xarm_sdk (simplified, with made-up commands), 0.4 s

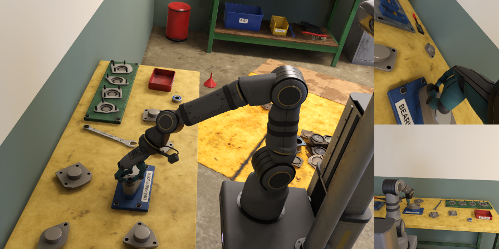R 463 44 71, 3 0 -100, 92 38 2, 6, tips 16 27 90, 15 52 92, 6 38 52. Base. Camera 355 809 836, -4 -81 -58, -99 -3 11
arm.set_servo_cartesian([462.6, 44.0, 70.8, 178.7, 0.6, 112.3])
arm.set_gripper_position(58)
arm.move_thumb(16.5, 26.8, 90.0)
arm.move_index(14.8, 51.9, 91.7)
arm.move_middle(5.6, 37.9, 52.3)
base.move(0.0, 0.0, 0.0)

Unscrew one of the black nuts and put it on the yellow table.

arm.set_servo_cartesian([463.3, 46.0, 69.9, 178.1, 0.2, 160.7])
arm.set_gripper_position(0)
arm.move_thumb(15.5, 41.6, 83.0)
arm.move_index(19.0, 35.6, 82.2)
arm.move_middle(5.6, 38.0, 52.2)
base.move(0.1, -0.1, 0.0)
